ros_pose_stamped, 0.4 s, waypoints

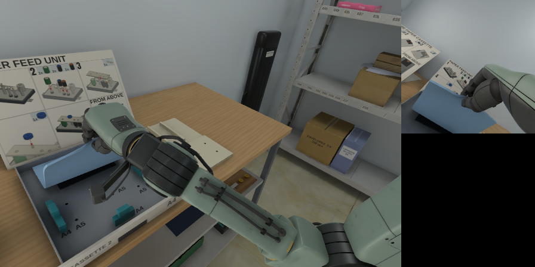R 481 504 184, 61 33 -72, 64 31 70, 0, tips 19 44 150, 31 61 151, 8 63 151, -14 52 67. Camera 13 434 507, 78 -31 -55, -30 -95 12
pose: {position: {x: 0.4814, y: 0.5043, z: 0.1842}, orientation: {x: 0.486, y: 0.789, z: 0.326, w: 0.188}}
gripper: {position: 0.0000}
thumb: {thumb_x: 0.0189, thumb_y: 0.0439, thumb_z: 0.1498}
index: {index_x: 0.0313, index_y: 0.0610, index_z: 0.1506}
middle: {middle_x: 0.0080, middle_y: 0.0626, middle_z: 0.1508}
ring: {ring_x: -0.0138, ring_y: 0.0516, ring_z: 0.0671}

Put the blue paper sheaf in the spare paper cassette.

pose: {position: {x: 0.4424, y: 0.4840, z: 0.1269}, orientation: {x: 0.495, y: 0.805, z: 0.283, w: 0.165}}
thumb: {thumb_x: 0.0208, thumb_y: 0.0622, thumb_z: 0.1442}
index: {index_x: 0.0283, index_y: 0.0523, index_z: 0.1470}
middle: {middle_x: 0.0079, middle_y: 0.0547, middle_z: 0.1466}
ring: {ring_x: -0.0138, ring_y: 0.0510, ring_z: 0.0672}
